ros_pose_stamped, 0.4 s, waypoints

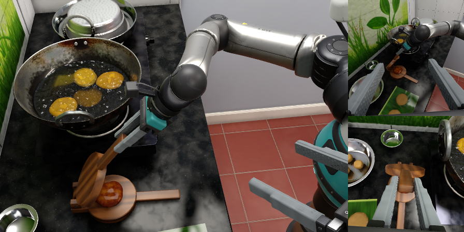R 507 -128 264, 66 -3 -75, -5 -100 0, 28. L 275 143 520, 50 -77 -39, -84 -55 1, 80. Camera 444 385 915, -8 -66 -75, -99 12 0
right_pose: {position: {x: 0.5070, y: -0.1277, z: 0.2639}, orientation: {x: 0.935, y: -0.024, z: 0.354, w: 0.008}}
right_gripper: {position: 0.0278}
left_pose: {position: {x: 0.2755, y: 0.1429, z: 0.5201}, orientation: {x: 0.735, y: -0.394, z: 0.482, w: 0.268}}
left_gripper: {position: 0.0800}

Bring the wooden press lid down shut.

right_pose: {position: {x: 0.4340, y: -0.1237, z: 0.1932}, orientation: {x: 0.952, y: -0.025, z: 0.306, w: 0.005}}
right_gripper: {position: 0.0218}
left_pose: {position: {x: 0.2752, y: 0.1431, z: 0.5200}, orientation: {x: 0.736, y: -0.393, z: 0.482, w: 0.267}}
